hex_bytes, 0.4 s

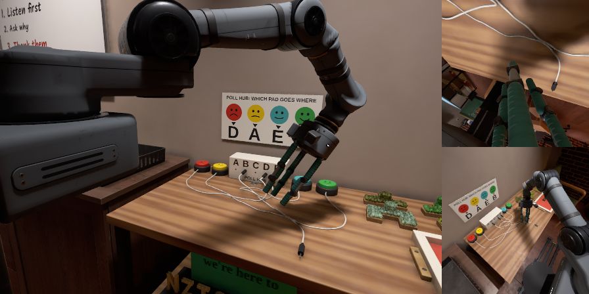R 149 268 605, -56 82 -11, 79 57 23, 45. Base. Camera 356, 0 24 97, 100 -2 0

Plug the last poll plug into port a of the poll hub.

6388538168DA4F038EA67800800800
